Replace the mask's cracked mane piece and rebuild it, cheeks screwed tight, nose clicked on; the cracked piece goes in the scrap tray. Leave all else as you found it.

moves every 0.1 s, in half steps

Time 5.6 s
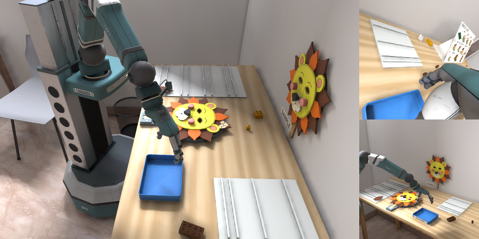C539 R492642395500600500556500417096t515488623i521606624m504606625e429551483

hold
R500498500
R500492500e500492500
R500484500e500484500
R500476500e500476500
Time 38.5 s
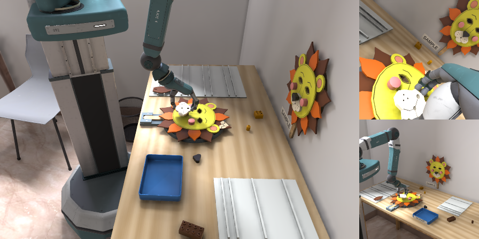C539 R504654465502600501599498485058t516511624i524583625m506584625e486514464

R480492459498512499500
R468494438498518499500
R459498426498522499500
R450500418498526499500
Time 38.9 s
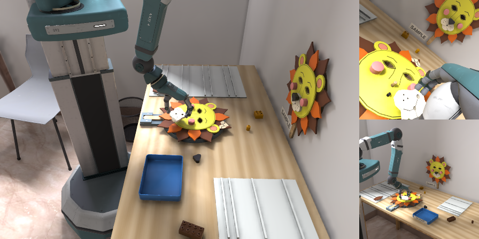C539 R497653452503600500596497472058t516511624i524583625m506584625e484514454

R443500414497528501500
R437500416497528501500
R431502419497528501500
R425504425497530501500
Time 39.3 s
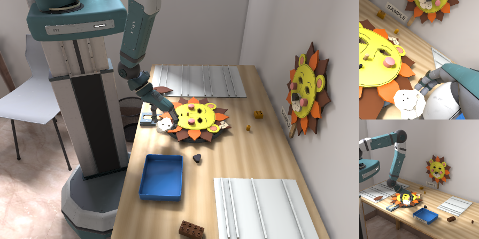C539 R484653436503600498588497453058t516511624i524583625m506584625e478516437

R425510430497530501500
R438532446497524501500
R456554464499516502500
R476562482499508502500
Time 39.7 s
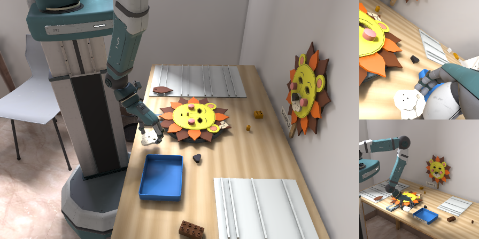C539 R473661426502600498580497440058t516511624i524583625m506584625e471524424

R491558492
R497544498
R498530499
R500514500
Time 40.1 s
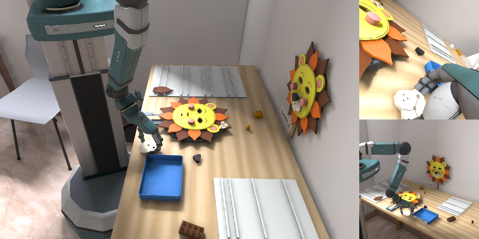C539 R473669426502600497580497440058t516511624i524583625m506584625e471534422

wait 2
R500500500
Rt500506500m500495499
Rt500502500i500499500m500498500
Rt500499500i500501500m500501500
Rt500497500i500504500m500504500
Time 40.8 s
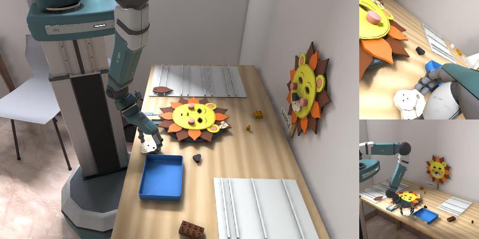C539 R473669426502600497580497440059t516510624i524583625m506585625e471535423

Rt500495500i500506500m500505500
Rt500492500i500507500m500508500
Rt500494500m500504500
hold
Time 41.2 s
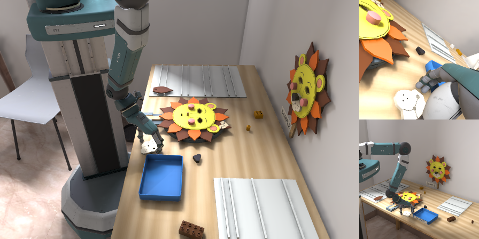C539 R473669426502600497580497440074t515502624i524591625m506592625e471535423

R500498500
R500488500
R500478500
R500466500
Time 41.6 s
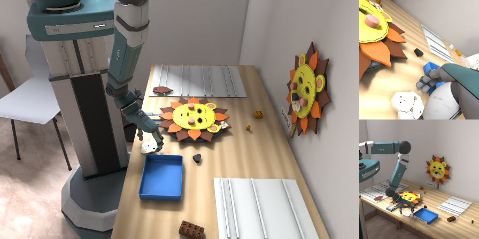C539 R473666426502600497580497440074t515502624i524591625m506592625e471533423

R500462500
R500474500
hold
hold
hold
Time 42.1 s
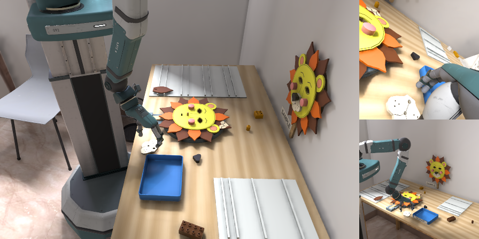C539 R473662426502600497580497440074t515502624i524591625m506592625e471527423

Ri500501500m500499500
Rt500497501i498505501m499486497
Rt500492500i495510500m498468483
Rt500488499i493512499m499456461
Rt500489498i494509498m501468456
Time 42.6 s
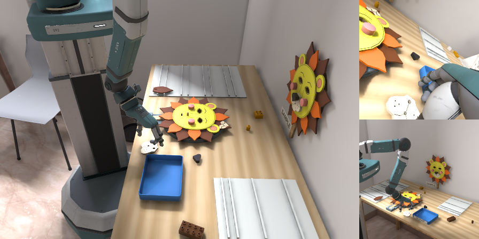C539 R473662426502600497580497440071t515494624i519602625m505558607e471527423

Rm501485468
hold
Rt500499500m501499495
hold
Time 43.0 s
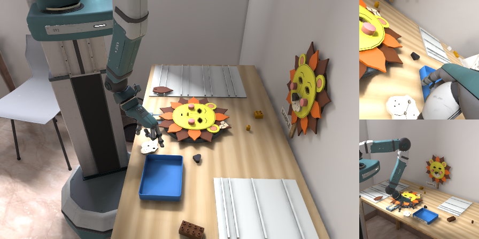C539 R473662426502600497580497440072t515487623i516606624m506544576e471527423

R500488500t500517502i499488502m500500499
R500466500t500512502
R516454504500496500500t500512501i500487501
R542460515500488500500t500506500i500489500
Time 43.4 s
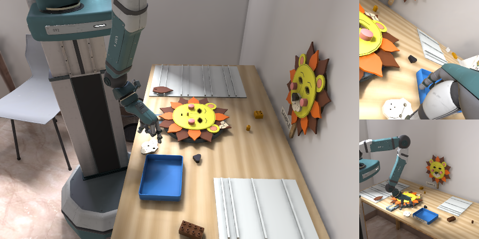C539 R474656426502600497581497441053t515500626i515593626m506543575e471521424

R566474526502482501500i500490500
R581488535502478501500t500503498i500489500
R588496543502476501500t500508499i500489500
R586500551502476501500t500510500i500489500
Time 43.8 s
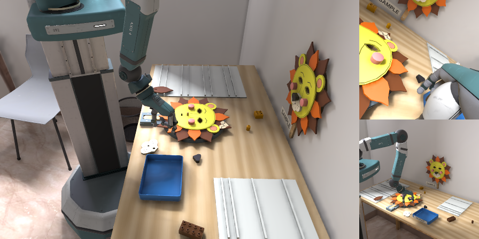C539 R489653433501600498589498454040t515506624i515580626m506543575e476514435

R583498556502476501500t500511500i500495500
R579498559502478501500t500511500i500494500
R572500559502480501500t500510500
R561500555502482501500t500503500i500492499m500500499
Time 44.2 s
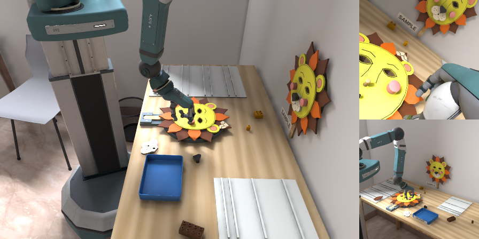C539 R505653444500600499595499468023t515519624i515572626m506543575e481513448

R546504545502486501500t502521495i503476493m500500497
R530510533502490501500t500505499i500494499m501500500
R518512522t499499500i499507501m500500501
Rt499492502
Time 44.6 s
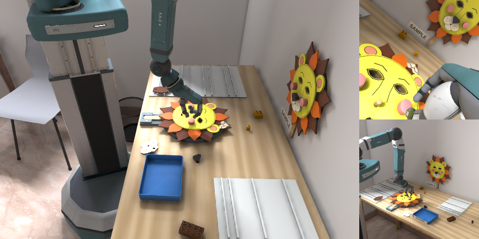C539 R512655451499600500597501476010t516528623i516562624m507543574e484514454

hold
hold
hold
R500512500
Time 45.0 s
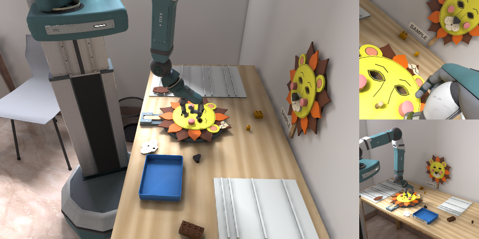C539 R512655451500600500597500476018t515523624i515570625m506543574e484514455

R500524500
R500528500
R500524500
R498514499
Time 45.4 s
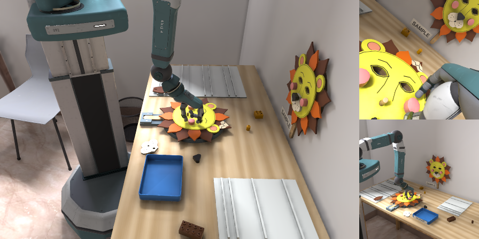C539 R512660451500600500597500476018t515523624i515570625m506543574e485519454

hold
hold
hold
R481500489500504500500
R465498485500506500500
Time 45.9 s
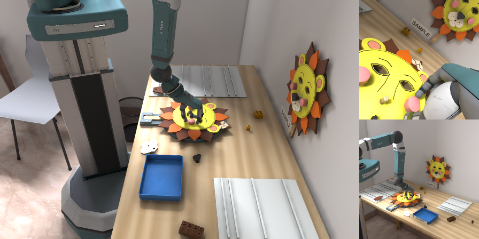C539 R511660451500600500597500475018t515523624i515570625m506543574e485520453

R478498515500498500500
R507500548500486500500
R538500538i501495500
R556500502500496500500i501492499
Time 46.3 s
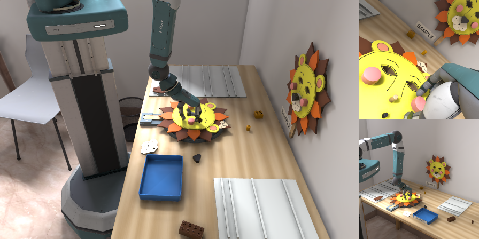C539 R512660455500600500598500479020t515523624i515572626m506543574e486520457

R537498459500508500500i500497500
R500500440500514500500
R464498461501512498500t495506499i500501500
R447498500501504498500t495510499
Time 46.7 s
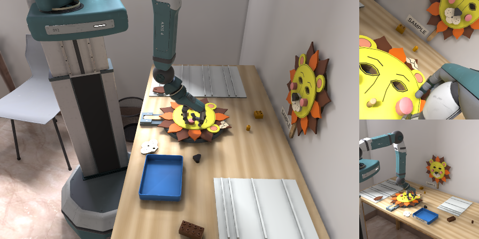C539 R513660447500600500596500472021t516520625i515570626m506543574e484519452

R462500543500492500500t499504500
R500500560500484500500t500501500
R538500538t501499500
R556500502500496500500i501492499
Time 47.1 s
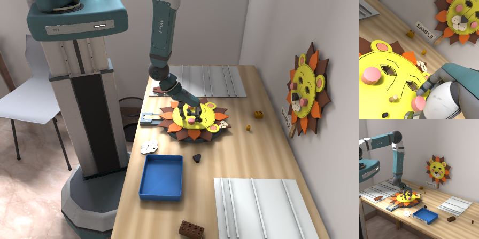C539 R512660455500600500598500479019t515524624i515573625m506543574e485520457

R537498459500506500500
R500500440500514500500i500499500
R464498461
R447498500t495510499
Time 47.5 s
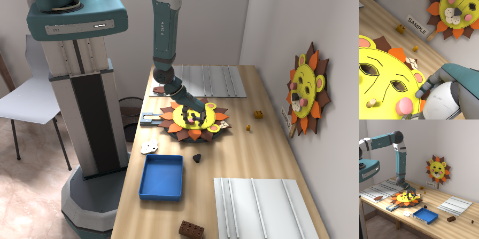C539 R513660447500600500596500473021t516520625i515570625m506543574e484519452

R463500541500492500500t498504499
R498500561500484500500t500501500
R537502540
R556500502500498500500i502492499
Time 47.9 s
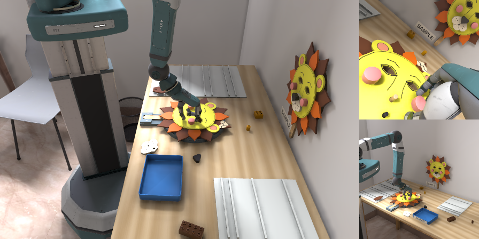C539 R512660455500600500598500479019t515524624i515573626m506543574e486520457

R537498459500508500500i500497500
R500498440500514500500
R463498460
R445498499t495510499
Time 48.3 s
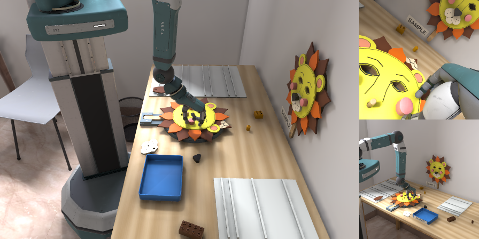C539 R513660447500600500596500473021t516520625i515570626m506543574e484519452

R463500541500492500500t498504499
R500500560500486500500t500501500
R538502538500488500500
R556500502500496500500t501499500i502493499
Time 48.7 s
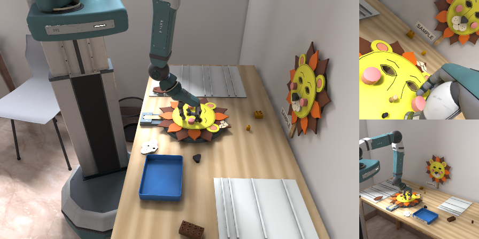C539 R512660455500600500598500479019t515524624i515572626m506543574e486520457

R537498459500508500500
R500500440500514500500i500499500
R464498461500512500500t495506499
R447498500500504500500t495510499
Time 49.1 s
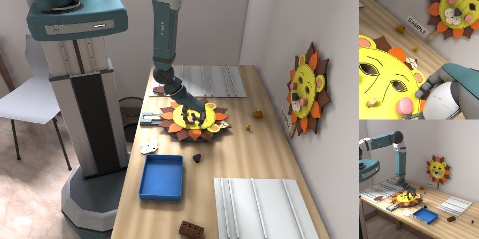C539 R513660447500600500596500473021t516520625i515570626m506543574e484519452

R462500543500492500500t498504500
R498500561500484500500t500501500
R536502537500488500500t501499500
R557500500500496500500i501493499
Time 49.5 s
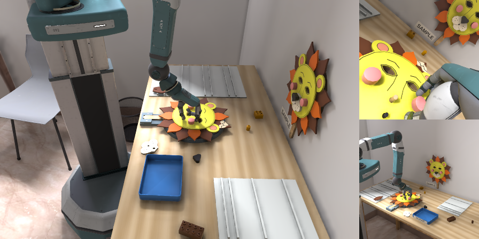C539 R512660455500600500598500479019t515524624i515572626m506543574e485520457

R537498459500508500500
R500498440500514500500i500499500
R464498461501512498500t495506499
R447500500501504498500t495510499
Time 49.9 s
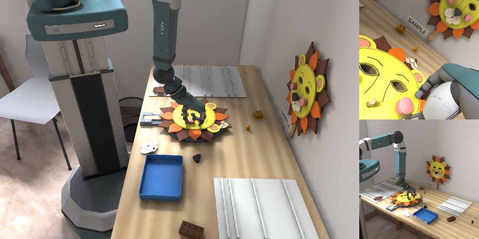C539 R513660447500600500596500473021t516520625i515570626m506543574e484519452

R462500543500492500500t498504500
R498500561500484500500t500501500
R538500538t501499500i501497499
R557500500i501493499
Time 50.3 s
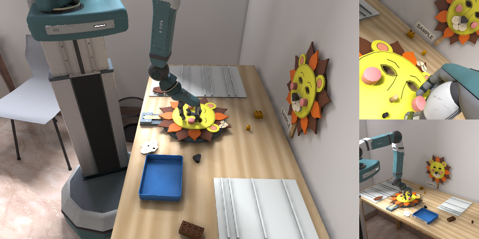C539 R512660455500600500598500479019t515524624i515572626m506543574e486520457

R537498459500508500500
R500500440500514500500i500499500
R464498461
R447498500t495510499
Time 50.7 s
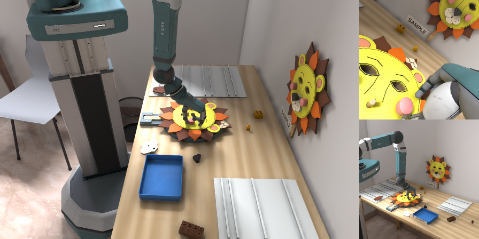C539 R513660447500600500596500473021t516520625i515570625m506543574e484519452

R462500543500492500500t498505499
R498500561500486500500t500501500
R536502537500488500500
R557500500500496500500i501493499
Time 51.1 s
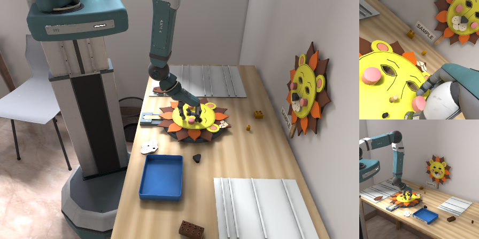C539 R512660455500600500598500479019t515524624i515572626m506543574e485520457

R537498459500508500500
R500498440500514500500i500499500
R464498461500512500500
R447500500500504500500t495509499
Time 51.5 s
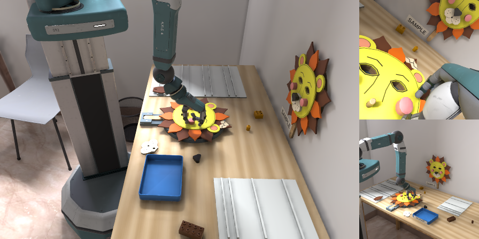C539 R513660447500600500596501473021t516520625i515570625m506543574e484519452

R462500543500492500500
R498500561498484499500t500501500
R538502538
R556500499t501499500i501493499
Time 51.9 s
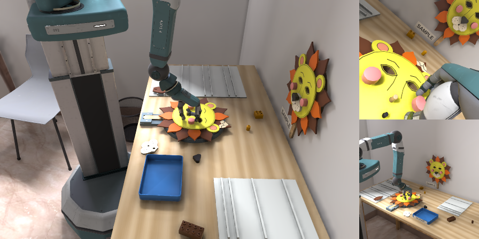C539 R512660455500600500598500479019t515524624i515572626m506543574e486520457

R537498459500508500500
R500498440500514500500i500499500
R464498461501512498500
R446500502t496509499
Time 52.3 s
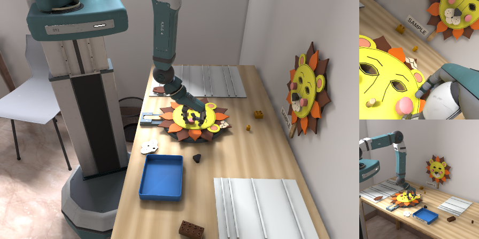C539 R513660447500600500596500473021t516520625i515570625m506543574e484519452

R462500543500492500500
R500500560500484500500t500501500
R538500538
R555500501i501493499
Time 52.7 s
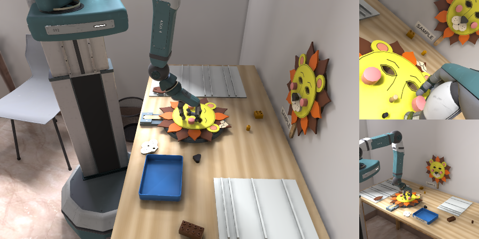C539 R512660455500600500598500479019t515524624i515572626m506543574e486520457

R537498459500508500500
R500500440500514500500i500499500
R464500461
R447500500t495509499i500501500
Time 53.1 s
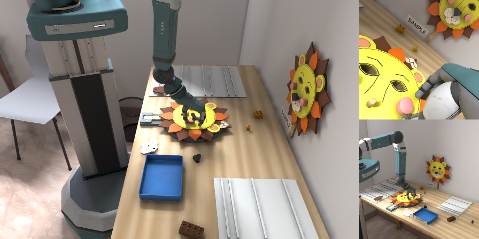C539 R514660448500600500596500473024t517518625i515570625m506543574e484519452

R463500541500492500500
R499498559500486500500t500501500
R538500538500488500500i501497500
R555500504500496500500i501492499
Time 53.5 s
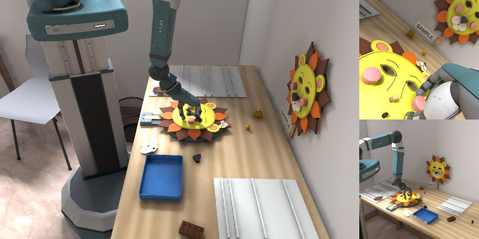C539 R512660455500600500598500479019t515524624i515573626m506543574e485520457

R525500480500504500500i500496500
R484500475500506500500i500499500
R475500483500506500500
Rt497502499
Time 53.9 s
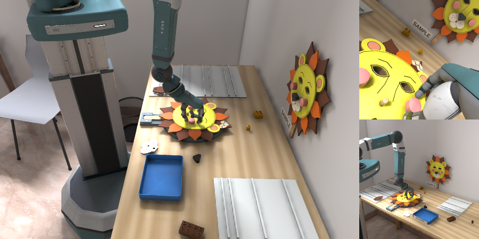C539 R513660451500600500597500476019t516523625i516570625m506543574e485520454

Rt499501500
hold
R497498498
R481498489500504500500
